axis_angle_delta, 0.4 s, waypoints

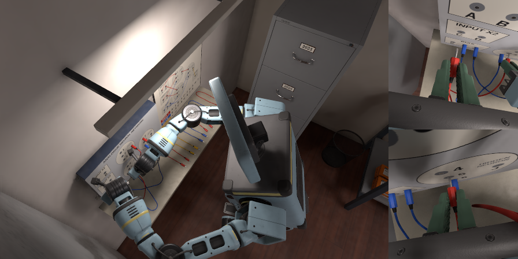R 648 54 144, 46 -9 -88, -36 -93 -9, 11. L 671 213 269, 42 -16 -89, -36 -93 0, 11. Base. Camera 253 495 1346, 10 -53 -84, -98 -20 1

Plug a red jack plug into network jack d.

right position: 0.7 -0.2 0.0; gripper: 0.0
left position: 0.0 0.0 0.0; gripper: 0.0
